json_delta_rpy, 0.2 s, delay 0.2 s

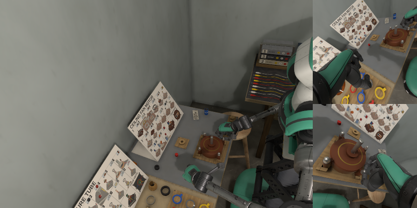R 347 -43 60, -1 0 -100, 97 -24 -1, 2, tips 16 34 106, 19 58 107, 7 45 63, -10 43 56, -22 42 51. L 400 320 188, -11 -14 -98, -82 58 1, 31, tips 16 -15 107, 16 -78 108, 6 -44 75, -10 -40 66, -22 -39 59. Base. Camera 238 837 1235, 37 -62 -70, -91 -39 -13

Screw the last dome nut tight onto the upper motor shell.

{"right": {"position": {"x": -0.4, "y": 0.5, "z": -0.3}, "rotation": {"roll": -0.2, "pitch": 0.0, "yaw": 23.7}, "grip": 0.06, "index": {"index_x": 0.5, "index_y": 1.6, "index_z": 0.4}}, "left": {"grip": 0.33}}
